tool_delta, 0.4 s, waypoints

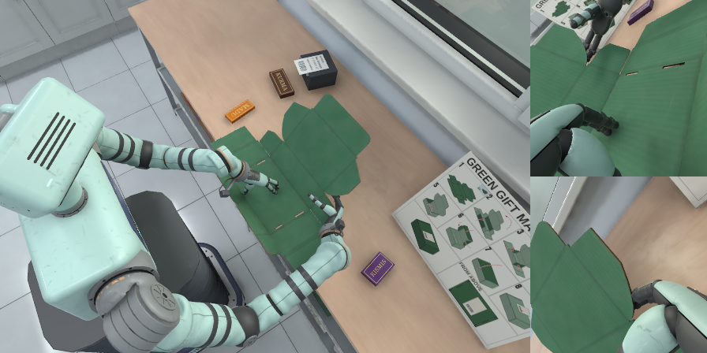R 136 923 436, -49 -6 87, 71 55 43, 81, tips 12 -11 103, 17 92 103, 4 90 105. L -52 1008 485, 1 100 0, -100 1 -3, 81, tips 13 11 103, 18 -90 104, 3 -90 104. Base. Camera 1021, -3 88 47, 100 4 0

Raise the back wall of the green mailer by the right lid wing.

R488458500503503468500t500500500i501495501m500499500 L500501507496501499500t499500500i500500500m500502503 B500500500
